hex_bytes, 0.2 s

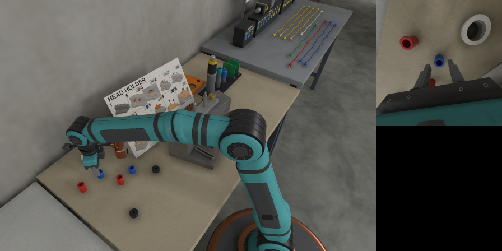R -364 893 619, -1 100 0, -17 0 98, 42. Base. Camera 949, 0 72 70, 100 -1 0

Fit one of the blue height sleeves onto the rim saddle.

7F97FA8968077E18009E8800800800
